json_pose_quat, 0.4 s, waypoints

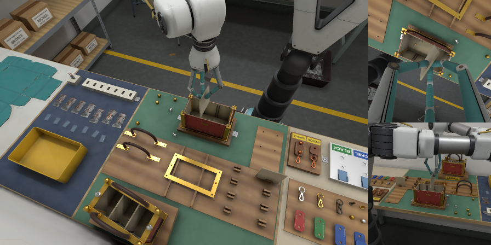R 373 -252 202, -1 4 -100, 6 -100 -4, 1, tips 0 -8 200, 4 4 200, -5 4 199. Base. Camera 773 -84 740, -44 -28 -86, -49 87 -4
{"arm": {"position": [0.373, -0.252, 0.202], "rotation": [0.021, -0.999, -0.029, 0.003], "gripper": 0.001, "thumb": [0.000, -0.008, 0.200], "index": [0.004, 0.004, 0.200], "middle": [-0.005, 0.004, 0.199]}, "base": [0.000, 0.000, 0.000]}

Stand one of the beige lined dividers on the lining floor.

{"arm": {"position": [0.366, -0.263, 0.194], "rotation": [0.022, -0.997, -0.073, 0.005], "gripper": 0.004, "thumb": [0.000, 0.004, 0.195], "index": [-0.010, -0.006, 0.193], "middle": [0.009, -0.006, 0.193]}}
